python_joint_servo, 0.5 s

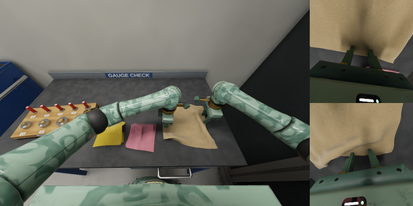R joints 47 50 -51 106 98 -115 -4, 444 -282 834, 0 1 -100, 100 -6 0, 38. L joints 62 0 -74 84 94 -122 24, 418 -61 834, 0 0 -100, -100 8 0, 41. Torso joints 315. Base. Head 0 52. Camera 149 0 1344, 62 0 -79, 0 -100 0
right.servo_j([0.816, 0.876, -0.893, 1.858, 1.718, -2.008, -0.069])
right.gripper.move(0.038)
left.servo_j([1.076, -0.004, -1.300, 1.463, 1.637, -2.134, 0.411])
left.gripper.move(0.041)
torso.move(0.315)
base.move(0.000, 0.000, 0.000)
head.move(-0.001, 0.906)

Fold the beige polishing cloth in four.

right.servo_j([0.806, 0.887, -0.885, 1.854, 1.713, -1.994, -0.090])
left.servo_j([1.074, -0.007, -1.301, 1.457, 1.635, -2.130, 0.407])
left.gripper.move(0.038)
